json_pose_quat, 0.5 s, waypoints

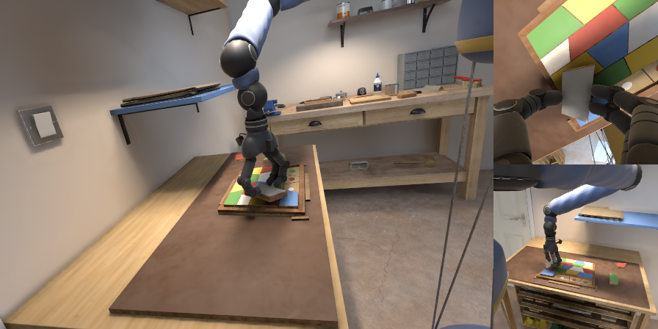R 636 -256 71, 1 0 -100, -82 -57 -1, 43, tips 0 -32 159, 15 33 160, -15 33 160. Base. Camera 718 419 388, -6 -94 -32, -98 11 -16
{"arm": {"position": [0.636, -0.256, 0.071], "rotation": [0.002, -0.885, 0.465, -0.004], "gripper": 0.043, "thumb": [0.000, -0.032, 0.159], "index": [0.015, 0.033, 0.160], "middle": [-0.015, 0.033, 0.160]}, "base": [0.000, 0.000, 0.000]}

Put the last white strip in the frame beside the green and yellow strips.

{"arm": {"position": [0.562, -0.314, 0.068], "rotation": [-0.001, -0.656, 0.755, -0.001], "gripper": 0.028, "thumb": [0.000, -0.024, 0.156], "index": [0.015, 0.027, 0.158], "middle": [-0.015, 0.027, 0.158]}}
